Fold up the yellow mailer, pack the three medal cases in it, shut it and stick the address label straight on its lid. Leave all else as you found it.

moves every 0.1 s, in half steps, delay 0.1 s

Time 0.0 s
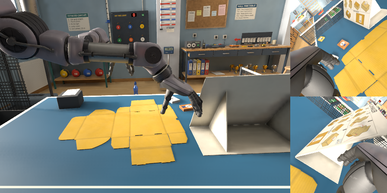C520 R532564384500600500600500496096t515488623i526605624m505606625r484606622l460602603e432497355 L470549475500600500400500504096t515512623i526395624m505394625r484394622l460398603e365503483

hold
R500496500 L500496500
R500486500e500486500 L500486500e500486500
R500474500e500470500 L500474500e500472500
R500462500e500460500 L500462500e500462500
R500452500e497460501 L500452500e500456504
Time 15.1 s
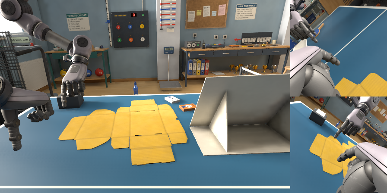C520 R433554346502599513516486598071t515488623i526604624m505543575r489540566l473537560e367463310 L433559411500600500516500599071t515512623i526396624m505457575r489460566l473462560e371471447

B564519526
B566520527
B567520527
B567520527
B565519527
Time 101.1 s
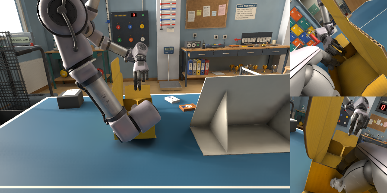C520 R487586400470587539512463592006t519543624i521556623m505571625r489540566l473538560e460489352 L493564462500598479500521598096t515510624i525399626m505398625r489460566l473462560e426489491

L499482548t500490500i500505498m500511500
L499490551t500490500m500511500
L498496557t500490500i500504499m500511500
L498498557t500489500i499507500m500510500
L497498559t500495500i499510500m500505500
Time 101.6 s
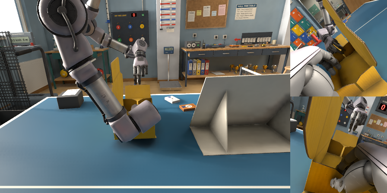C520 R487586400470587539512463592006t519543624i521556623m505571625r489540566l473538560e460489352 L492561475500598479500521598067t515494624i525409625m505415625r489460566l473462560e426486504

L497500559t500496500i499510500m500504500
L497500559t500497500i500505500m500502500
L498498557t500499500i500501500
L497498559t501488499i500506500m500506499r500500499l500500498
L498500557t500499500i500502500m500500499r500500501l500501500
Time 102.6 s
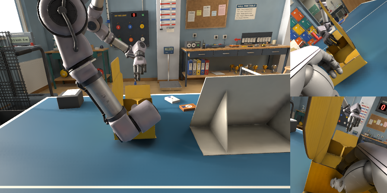C520 R487586400470587539512463592006t519543624i521556623m505571625r489540566l473538560e460489352 L491566500500598479500521598048t515485624i523422625m505422625r489460566l473463560e431482520

L500566477
L500556469
L500542462
L500528458500500500500
L499508460484500500500
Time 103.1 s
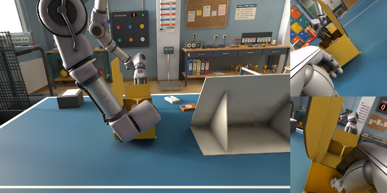C520 R487586400470587539512463592006t519543624i521556623m505571625r489540566l473538560e460489352 L491582492500598479500521598048t515485624i523422625m505422625r489460566l473463560e438490510

L500492462465500500500
L502482462460500501500
L501478456464500501500
L501478449471500501500
L499480443478500501500
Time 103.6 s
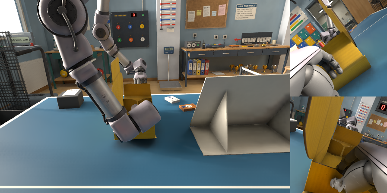C520 R487586400470587539512463592006t519543624i521556623m505571625r489540566l473538560e460489352 L491580480500589455500545589048t515485624i523422625m505422625r489460566l473463560e444494505

L500486442488500500500
L499494441
L498502445
L500504451504500500500i500498500
L499510455507500500500
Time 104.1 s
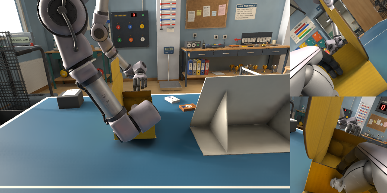C520 R487586400470587539512463592006t519543624i521556623m505571625r489540566l473538560e460489352 L491577465500584446500554584047t515485624i523424625m505422625r489460566l473463560e443495497

L499514460509500501500m500499501
L499510474
L501504491503500499500
Li500501500m500500501
hold
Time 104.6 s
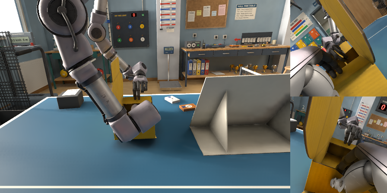C520 R487586400470587539512463592006t519543624i521556623m505571625r489540566l473538560e460489352 L491579457500586450500550586049t515485624i523421625m505421625r489460566l473463560e441495491

hold
L500510504488500500500m500501500
L500520507478500501500
L502524504481500500500
L502522497488500500500
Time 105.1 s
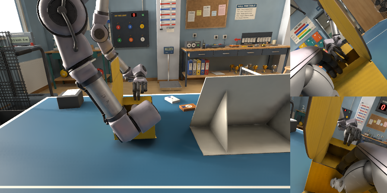C520 R487586400470587539512463592006t518543624i521556623m505571625r489540566l473538560e460489352 L491581458500582443500557582049t515485624i523422625m505421626r489460566l473463560e446497493

L500518488
L499516486504500500500m500502499
L499516490518500501500
L498518492528500501500t500499500
L498520492531500500500m500501500r500501502
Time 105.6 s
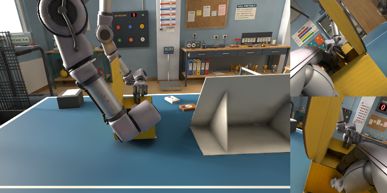C520 R487586401470587539512463592006t518543624i521556623m505571625r489540566l473538560e460489352 L491584456500582442500558582049t515485624i523421625m505422625r489459564l473463560e450498492

L498522492527500502500
L498522487518500504500r500502505
L498522487510500506500
L497520489r500502507
Lm500499500r500502507
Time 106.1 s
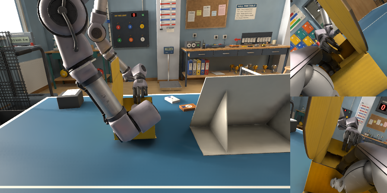C520 R487586401470587539512463592006t518543624i521556623m505571625r489540566l473538560e460489352 L491586455502591459501541591047t515485624i523422625m505423625r489459561l473463560e442496488

Lr500502508
hold
Lr500502509
L497518493501502505500t500497500i500503500m500502500r500500506
L497520493503502507500t500495500i500505500m500504500r500499505
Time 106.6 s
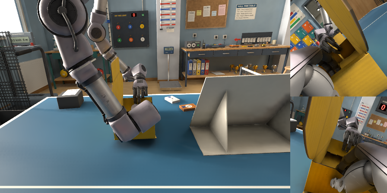C520 R487586401470587539512463592006t518543624i521556623m505571625r489540566l473538560e460489352 L491586455502591459501541591048t515485624i523422625m505422625r489461562l473463560e441496488

L497520493506502506500i500499500m500504500
L499520495509500505500t500501500i500498500m500504500r500500505
L499520495510500506500t500497500i500502500m500501500
L498520496512500507500t500493499i500506499m500503499r500501505l500500499
L497520498513502506500r500501504l500500498
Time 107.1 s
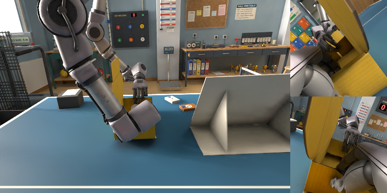C520 R487586401470587539512463592006t518543624i521556623m505571625r489540566l473538560e460489352 L491586456503594465501535594042t515482624i523424625m505425625r488459560l473463560e440495487

L498520499513502506500t500493499i500504500m500503500
L497518501515500507500
L497516505517500506500t500494499i500503500m500502500r500501505
L499514506519500507500t500494499i500503499m500503499l500499499
L498512508519500507500i500504499
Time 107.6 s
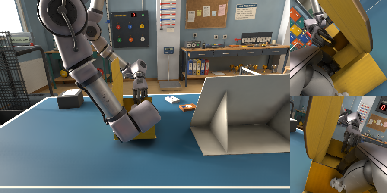C520 R487586400470587539512463592006t518543624i521556623m505571625r489540566l473538560e460489352 L491587456502598479501521598033t515476624i523428625m505428625r488458558l473462558e436494485

L498508511518500504500t500496500i500503500m500503500
L498506511518500504500i500503500
L498506508520498505500t500497500i500503500m500503500
L499504506521498504500i500504499m500504499
L499504506522500502500t500497499i500504499m500504499
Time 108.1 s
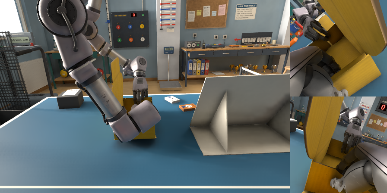C520 R487586400470587539512463592006t518543624i521556623m505571625r489540566l473538560e460489352 L491587458501600496500504600025t515471623i523430625m505431625r488459560l473462557e433492482

L500504504518500501500i500504499m500504499r500500502
hold
Lt500499500i500503500
R499500502500500500500 L499500502500500500500
hold
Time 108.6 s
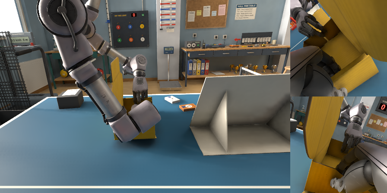C520 R487586400470587539512463592006t519543624i521556623m505571625r489540566l473538560e460489352 L491587459501600506500494600020t515468623i522433625m505433625r489459561l473462557e431491479

Li500503500m500503500
Lt500498500i500503500m500503500
Lt500497500i500504500
Lt500496499i500504499m500504499l500500499
Lt501494499i500505499m500505499
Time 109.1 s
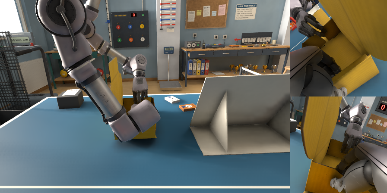C520 R487586400470587539513463592006t519543624i521556623m505571625r489540566l473538559e459489352 L491587459501600505500495600017t515467623i522435625m505435625r489459562l473462557e431491479

Lt501493499i500506499m500505499r500500499
Lt501492498m500505498
Lt501490497i500506498m500506498
Lt501489497i499507498m500506498l500500499
Lt501488496m500506498
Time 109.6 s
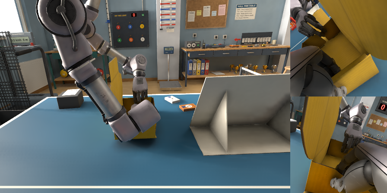C520 R486586400470587539513463592006t519543624i521556623m505571625r489540566l473538559e459489352 L491587459501600506501494600012t515465623i522438625m505438624r489459561l473462556e431491479

Lt501487496i499507498m500506498r500500499
Lt501486495i499508498m500507498
Lt502484494m500508497
Lt502483494i499509497m500508497l500500499
R500508500499500502500 L500502500506500501500t502482494i499509497m500508497
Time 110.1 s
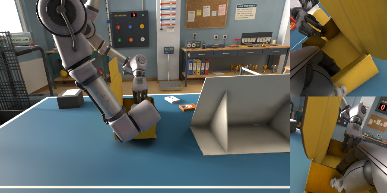C520 R486586400470587539513463592006t519543624i521556623m505571625r489540566l473538559e459489352 L491587459501600506501494600009t515464623i522440625m505440624r488459560l473462555e431491479

R500512500500500504500 L500504500511500502500t502481493i499510497m500509497r500500499
Lt502480492m500510496
Lt503479491i499511496m500510496l500499499
Lt503477490
hold
L500502500497498501500t503476489i499510496m500509496r500500499
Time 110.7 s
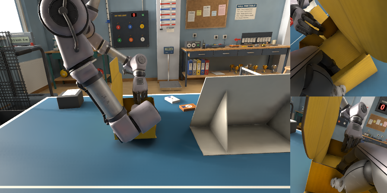C520 R486586401469586540513462592005t518543623i521557624m505571625r489540566l473538559e460489352 L491587459501599511501489599004t515462623i521443624m505443624r488458559l472461553e430491478

L499500502487498502500t504475488i499511496m500510495
L500496504476500502500
L501496505471500501500t504473488i499512496m500511495l500500499
L501498505477500500500t504472487i499513495
L500500500497498501500t504471486m500512494r500500499
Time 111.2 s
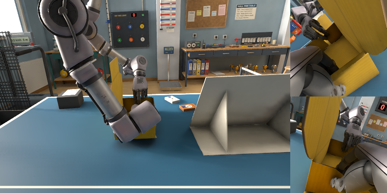C520 R486586401469586540513462592005t518544623i521557624m505571625r489540566l473538559e460489352 L491586460500600495501505600004t515462623i521443625m505443624r488457558l472461553e432492482

L500502496521498501500t505471485i499514494m500513493
L500502493532498501500t505470484
L500502493529500502500i499515493m500514492
L501504498509500501500t505468483l500499499
L501508503483500501500t505467482i499515493r500500499
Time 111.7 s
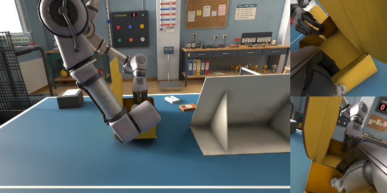C520 R486586400469586540513462592005t518544623i521557624m505571625r489540566l473538559e460489352 L491587459500599512501488599003t515462623i521443624m505444624r488457557l472461552e430491477

L500514507469500500500t506466481m500514493
L500520507468500499500t506465480i499516493
L500526504478498501500t505466481i499517493m500515492
L500532504489498503500
L500536504498498503500
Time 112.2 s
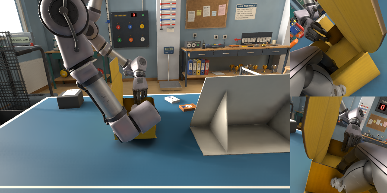C520 R486586401469586540513462592005t518544623i521557624m505571625r489540566l473538559e460489352 L491587459501600492501508600003t515463623i521445624m505445624r488456557l472460551e433492483

L500536504505498503500
L500536500516496505500
L498534499523496505500
L500534500514498504500
L499532502505498503500
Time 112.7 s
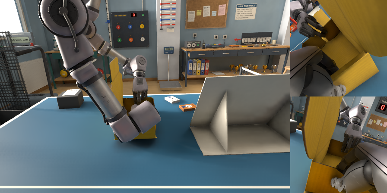C520 R486586401469586540513462592005t518544623i521557624m505571625r489541566l473538559e460489352 L491588459501600505501495600003t515463623i521445624m505445623r488457555l472460551e432492480

L500530504501498503500
hold
hold
L499520502
L500508500502500501500
L499500497511500502500
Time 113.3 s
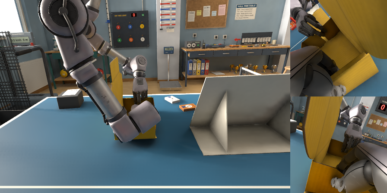C520 R486586401469586540513462592005t518544623i521557624m505571625r489541566l473538559e460490352 L491587459501600505500495600003t514463623i521445624m505445623r488457555l472460551e431492479

L500494496518500501500
L501494498502500501500
L500496504480500502500
L499500509467500501500
L500500507469500500500
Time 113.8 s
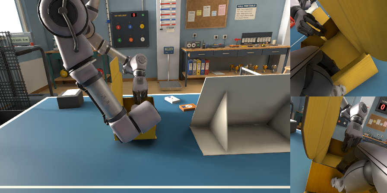C520 R486586400469586540513462592005t518544623i521557624m505571625r489541566l473538559e460490352 L491586459500600506501494600003t514463623i521444624m505444623r488457556l472460551e431491479

L501500503493500500500
L501502498519498500500
L500502493531498500500t506465481i499517491m500516490l500500499
L500502493529500502500
L501504498506500501500
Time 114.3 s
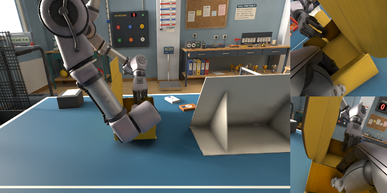C520 R486586401469586540513462592005t518544623i521557624m505571625r489540566l473538559e460490352 L491587459500600507501493600003t514462623i521444624m505444624r488457556l472460551e431491479

L501508503481500500500
L499512509469500500500i499516493m500514492
L499516506469500500500
L499526506479500499500
L499534506490498501500
